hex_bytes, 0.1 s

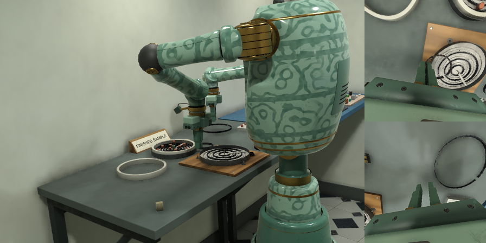R 123 466 1945, 1 100 -2, 22 1 98, 17. L 30 455 1483, -2 100 -1, 69 2 73, 4. Base. Camera 551, -2 23 97, 100 7 0

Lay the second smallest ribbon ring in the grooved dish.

7FB86C89E80B8067B6D7F7C691B81F8057FD84CF73800800800
